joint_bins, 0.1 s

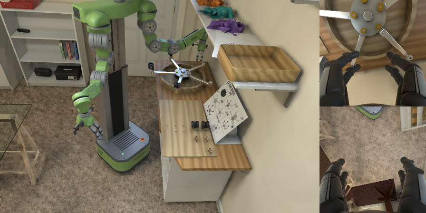R joints 52 -21 78 53 124 143 41, 326 -511 975, 0 0 -100, 86 52 0, 126, tips 18 -74 147, 18 74 147, -18 74 147, -18 -74 147. L joints 68 21 43 52 115 155 -12, 280 675 1018, 0 0 -100, -51 86 0, 62, tips 19 39 147, 18 -39 146, -18 -39 147, -18 39 147. Torso joints 786. Base. Camera 1185 -934 1978, -48 59 -65, 74 67 7

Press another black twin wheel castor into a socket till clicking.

128 128 128 128 128 128 128 255 128 128 128 128 128 128 128 128 128 128 128 128 128 128 128 128 128 128 128 127 128 128 128 128 128 128 128 128 128 128 128 128 128 127 128 126
